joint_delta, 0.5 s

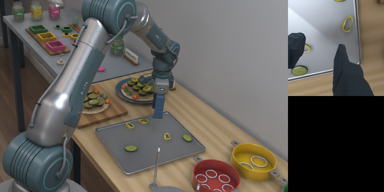R joints -5 33 96 5 46 51, 621 63 99, 8 7 -99, 76 64 10, 49. Torso joints 167. Base. Camera -392 -594 868, 70 50 -52, 62 -78 9

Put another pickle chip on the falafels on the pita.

R601580420528532127500 B500500500
